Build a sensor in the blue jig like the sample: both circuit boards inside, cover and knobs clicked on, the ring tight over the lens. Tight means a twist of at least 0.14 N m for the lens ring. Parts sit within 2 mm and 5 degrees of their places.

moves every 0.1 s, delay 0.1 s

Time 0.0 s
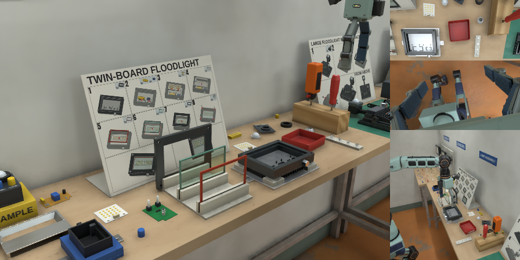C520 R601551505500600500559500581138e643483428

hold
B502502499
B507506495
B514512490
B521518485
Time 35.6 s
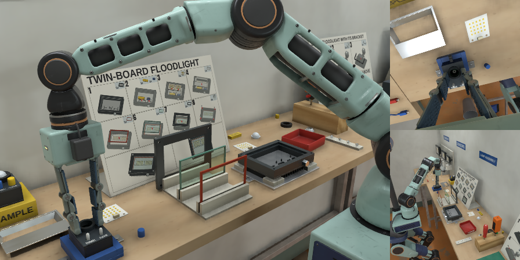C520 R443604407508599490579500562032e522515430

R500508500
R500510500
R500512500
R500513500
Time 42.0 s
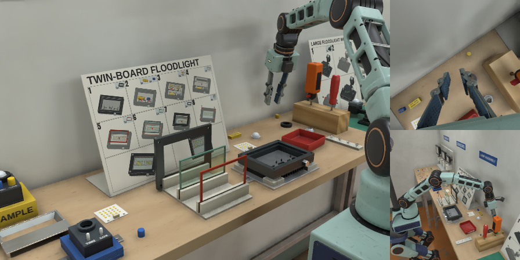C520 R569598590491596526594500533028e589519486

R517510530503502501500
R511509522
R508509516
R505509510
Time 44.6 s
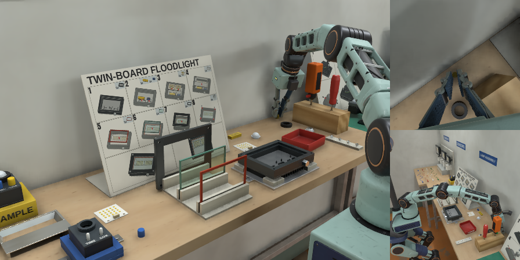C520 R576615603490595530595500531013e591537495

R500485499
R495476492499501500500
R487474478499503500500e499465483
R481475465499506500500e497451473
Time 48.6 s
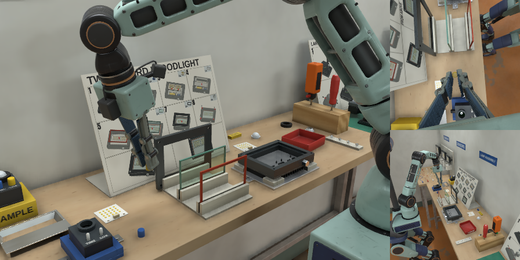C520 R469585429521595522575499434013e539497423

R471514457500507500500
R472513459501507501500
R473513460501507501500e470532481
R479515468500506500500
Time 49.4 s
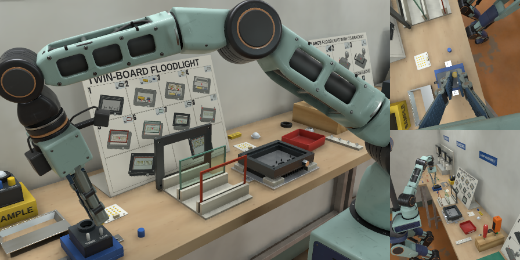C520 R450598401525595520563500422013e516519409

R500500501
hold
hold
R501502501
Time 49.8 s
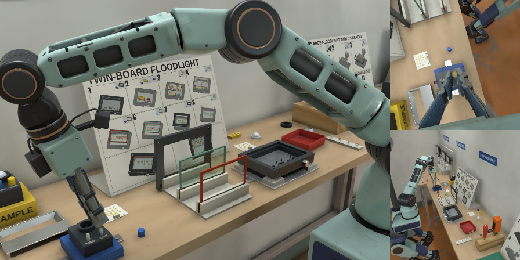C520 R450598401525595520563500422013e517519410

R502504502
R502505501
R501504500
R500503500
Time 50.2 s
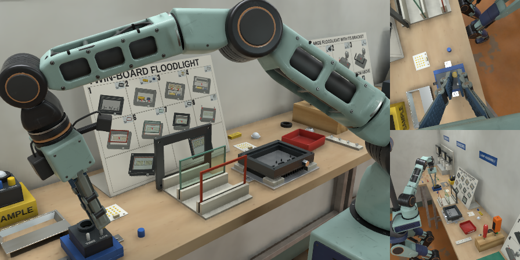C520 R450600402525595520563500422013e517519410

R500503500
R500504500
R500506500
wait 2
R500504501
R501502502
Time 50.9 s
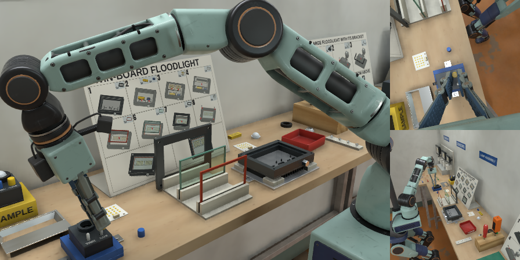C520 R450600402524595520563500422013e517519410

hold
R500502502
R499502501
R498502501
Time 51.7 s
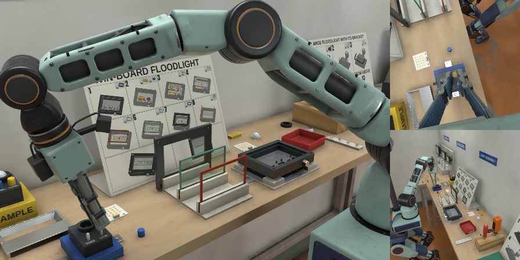C520 R450600402525595520563500422013e516519410

R501502498
R502502499
hold
R502502500
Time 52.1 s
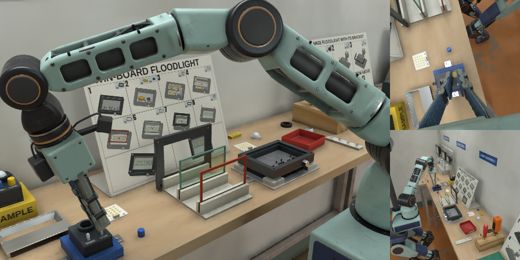C520 R450600402524595520563501422013e517519410

R501502501
hold
R500502501
R499502500
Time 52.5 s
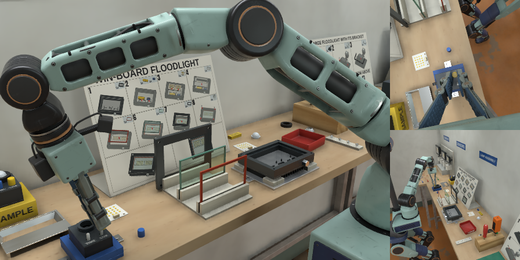C520 R451600402524595520563500422013e517518410

hold
hold
R501502501
R502502502
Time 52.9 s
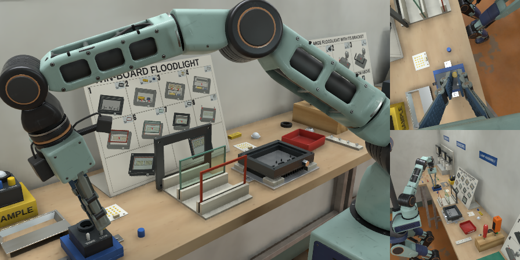C520 R450600402525595520563500422013e517519410

R501502502
R499502502
R498502501
R498502500
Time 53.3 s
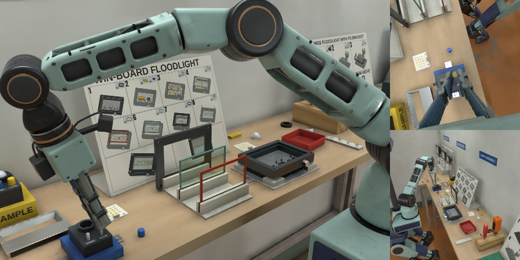C520 R450600402525595520563500422013e517518410

R498502499
R498502499
R498502498
R499502497
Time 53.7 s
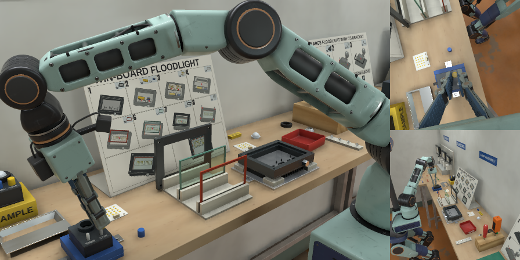C520 R450600402525595520563500422013e516519410

hold
R501502497
hold
R502502498
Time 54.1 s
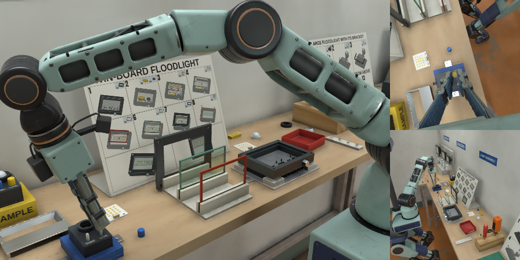C520 R450600401525595520563500422013e516519409

R502502499
R502501500
R502499501
R502499502
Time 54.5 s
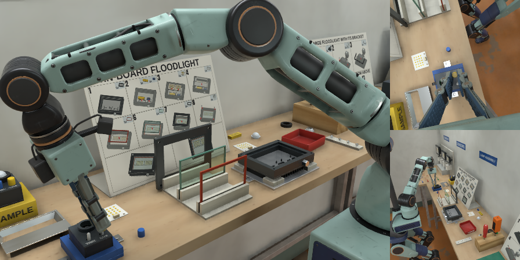C520 R451601401524595520563500422013e517518410

R501500502
R500500502
R498500501
R498500500
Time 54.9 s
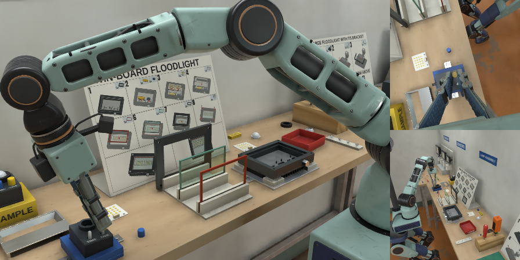C520 R451600402525595520563500422013e517518410

hold
R500500499
hold
hold
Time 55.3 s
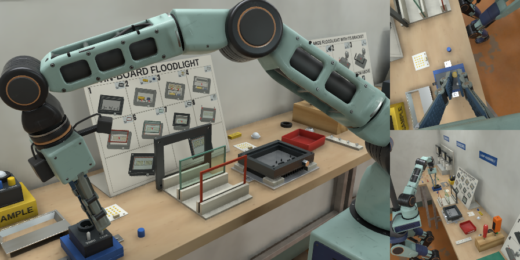C520 R450600402525595520563500422013e517519410

R500505500
R500510500
R500510501
R501507501
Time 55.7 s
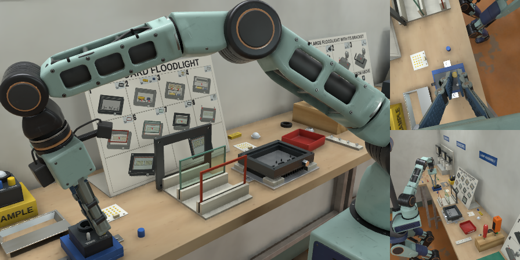C520 R450603401524595520563500422013e516519410

R501509501
R501511502
R501512502
hold
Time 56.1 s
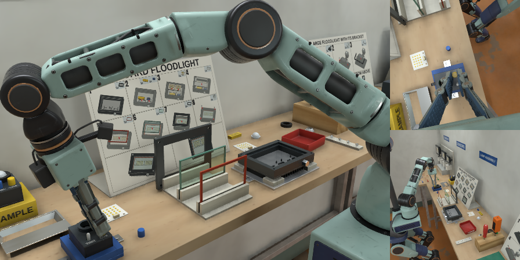C520 R450603401524595520563501422013e516519410

hold
hold
R501508501
R501506501
R501505501
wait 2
R501502501
R501500500500500499510
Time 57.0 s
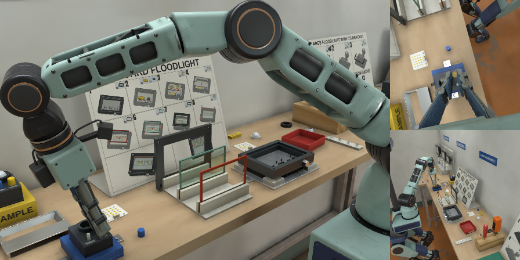C520 R450603401524595520563500422013e516519410

R501499500500500499504
hold
hold
R500499500
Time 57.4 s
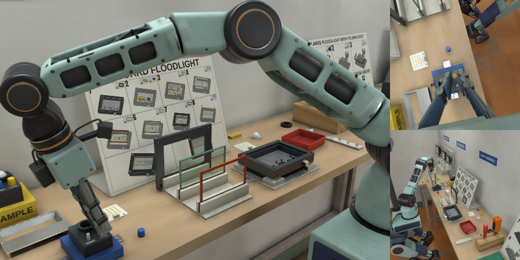C520 R451603401525595520563500422017e516519410

R500491500
R500482500500500501510
R505478504498500503500
R511482510496500504500
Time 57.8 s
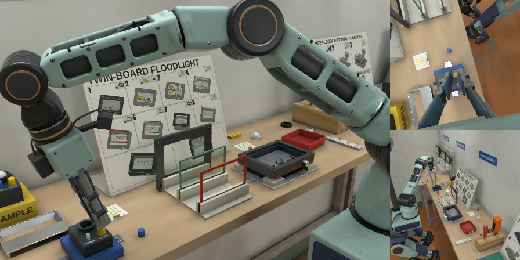C520 R451598401524595520563500422023e517518409

R519494520493500508500e534463528
R526509525491500511500
R530515527490500512500
R528515524490500511500
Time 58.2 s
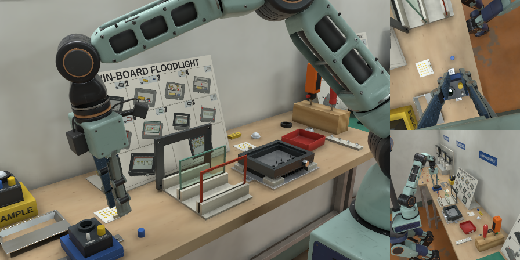C520 R460597411510599509563500422027e532503420

R519515518493500508500
R510514510496500504500
R504508503
R501502501
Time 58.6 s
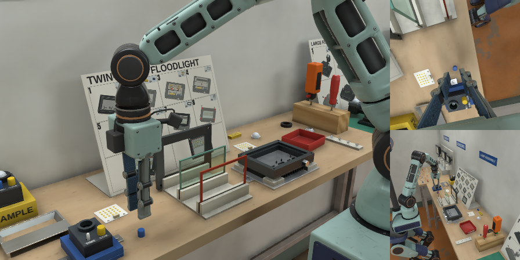C520 R468603417500600500563500423027e545494426

R500500500
hold
R500502500
R500508500
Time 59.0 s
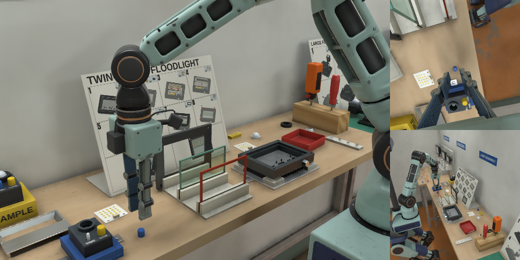C520 R468604417500600500563500422027e545494426

R500516500
R500521500
R500521500
R500517500
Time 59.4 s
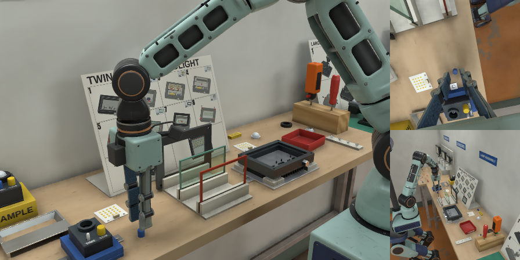C520 R468612417500600500563500423027e542496427

R500511501
R500506501
R500502500
hold
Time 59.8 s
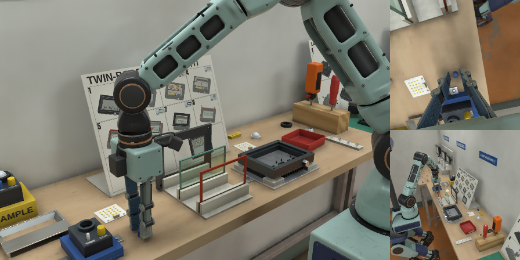C520 R468615417500600500563500423027e540497427

hold
R500500500500500500472
hold
hold
hold
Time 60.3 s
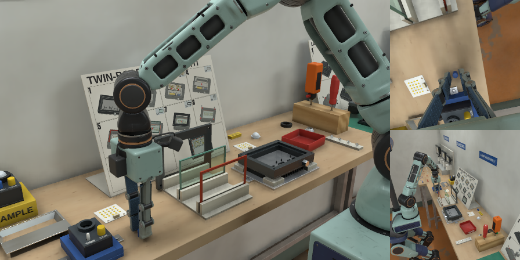C520 R468615417500600500563500423019e540497427

hold
hold
R500498500
R500489500
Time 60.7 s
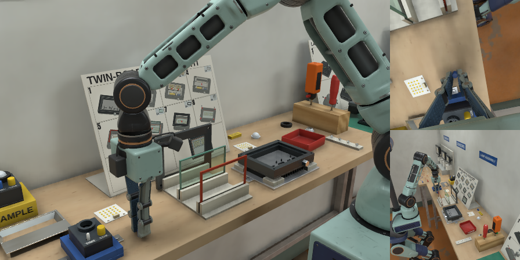C520 R468615417500600500563500423013e540497427

R499477499
R493465494
R486459488e503497497
R476462479
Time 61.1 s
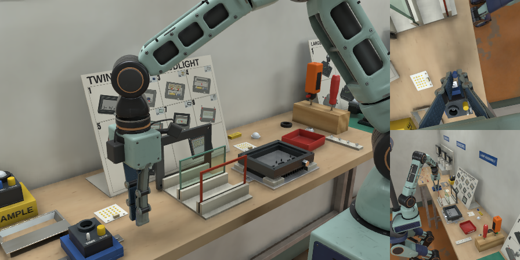C520 R466606416500600500563500422013e544495425

R468473473
R463488467
R465502468500501500500
R475512477
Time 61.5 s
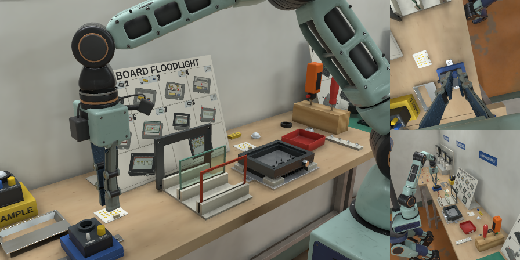C520 R451593403501600500563500422013e532502420

R487516487
R496511496
hold
hold
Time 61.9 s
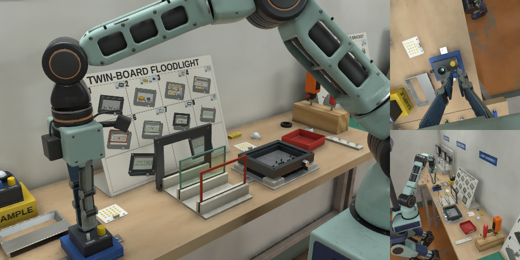C520 R446598398500600500563500422013e528506419

R500500500
hold
R499502499
R499503499
R500504500
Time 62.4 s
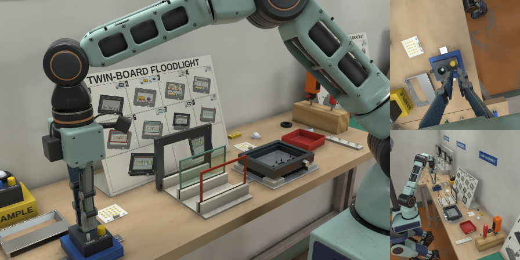C520 R446599398500600500563500422013e528506418

R500503500
R500503500
R500504500
R500504500
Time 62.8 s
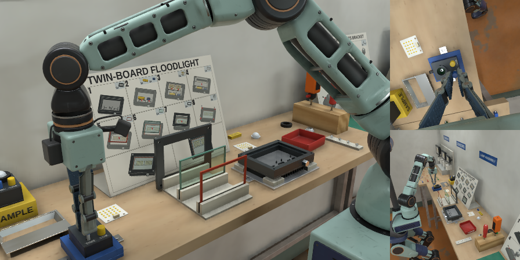C520 R446600398500600500563500422013e528506418

R500503500
R500502500
hold
hold
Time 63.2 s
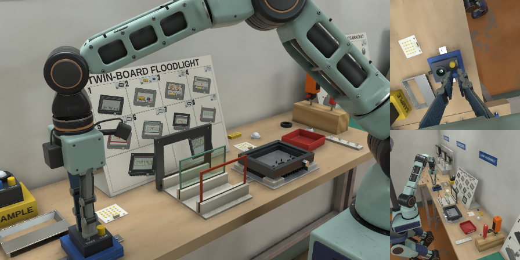C520 R446601398500600500563500422013e528506418

hold
R500503500
R500505500
R500507500
R500507500
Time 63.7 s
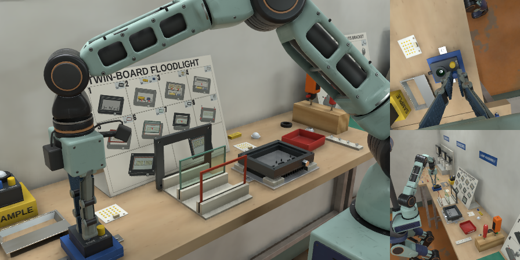C520 R446603398500600500563500422013e527507418

R500508500
R500510500
R500511500
hold
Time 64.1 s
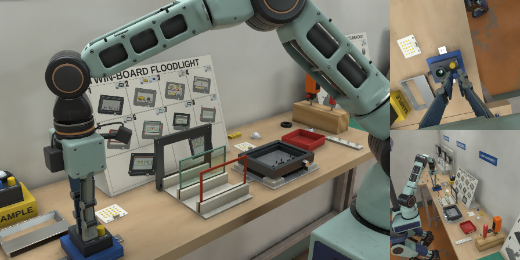C520 R446603398500600500563500422013e527507418

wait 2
R500507500
R500505500
R500504500
hold
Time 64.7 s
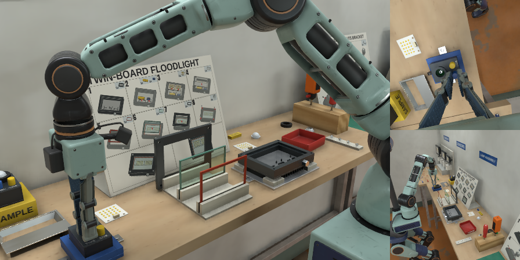C520 R446603398500600500563500422013e527507418

hold
R500503500
R500501500500500499510
R500501500500500499505
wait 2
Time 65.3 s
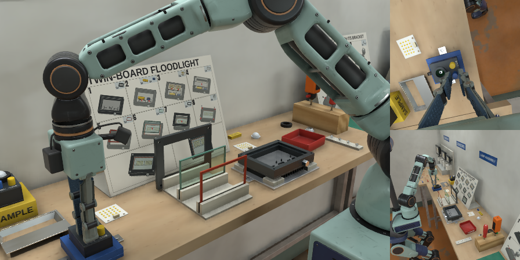C520 R446603398501600500562500422018e527507418

R500498500
R500489500
R502479502500499500517e506494503
R509473509500497500500e514488507
R517472519500494500500e522482510
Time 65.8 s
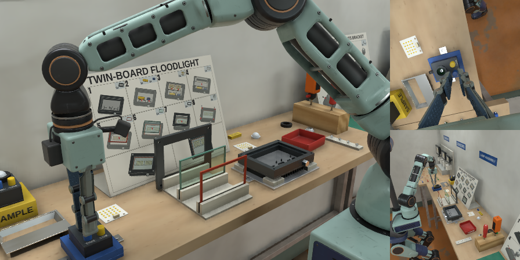C520 R447597399501600500564500423023e530504420

R527479529500491500500e530477514
R534488536500488500500e535476516
R536492538500487500500e536479514
R537491539500487499500
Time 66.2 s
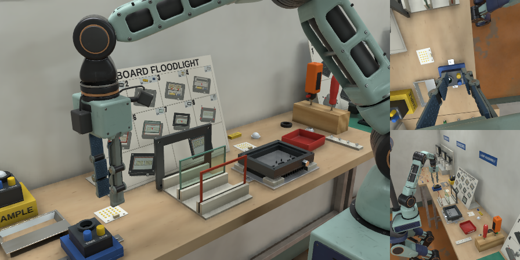C520 R459589412500600500575500433036e545494426

R537491539500487499500
R537492541500487499500
R537492539500488499500
R536492539500488499500
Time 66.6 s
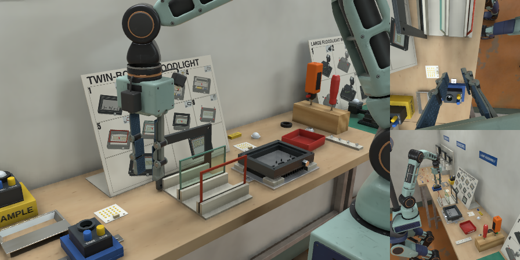C520 R474586428500600500585500448035e558488427

R536491539501487499500
R536491539501487499500
R537492539500487499500
R537492540500487499500
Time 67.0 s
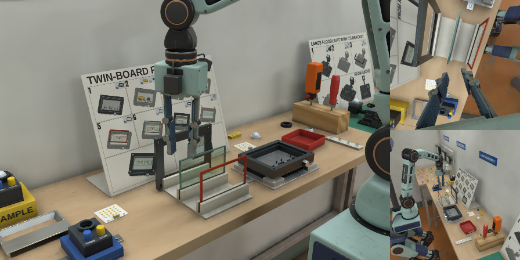C520 R493582447499600500595501467035e574483423

R536492539500487499500
R536493540501487499500
R534496542501487499500
R531499544500487499500
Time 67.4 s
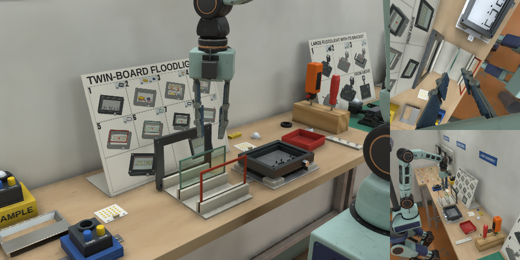C520 R507579462499600500599501484036e580481421

R528502546500487499500
R526505548501487499500
R523508548501487499500
R522511549501487499500
